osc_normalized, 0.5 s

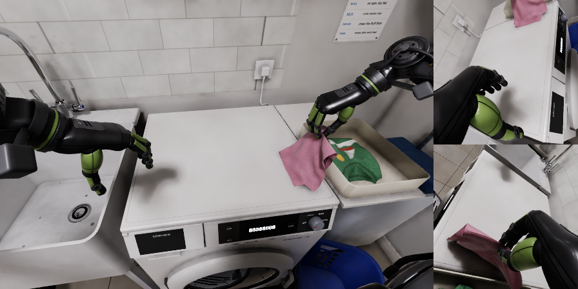R 395 -428 994, -1 2 -100, 38 92 1, 0, tips 16 41 122, 21 56 125, 4 57 124, -12 52 122, -27 54 109. L 379 71 1027, 0 0 -100, -45 89 0, 79, tips 15 0 124, 21 -94 126, 4 -94 126, -13 -95 122, -27 -92 108. Base. Head -18 42. Camera 101 -27 1317, 71 -23 -67, -31 -95 0

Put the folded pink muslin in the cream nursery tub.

[-0.020, -0.251, -0.007, 0.004, 0.003, 0.030, 1.00, 0.000, 0.000, 0.000, 0.000, 0.000, 0.000, 0.000, 0.000, 0.000, 0.000, 0.000, 0.000, 0.000, 0.000, 0.000, 0.000, 0.002, 0.000, 0.000, 0.000, 0.000, -0.66, 0.000, 0.000, 0.000, 0.000, 0.000, 0.000, 0.000, 0.000, 0.000, 0.000, 0.000, 0.000, 0.000, 0.000, 0.000, 0.000, 0.000, 0.000, 0.000, 0.000]
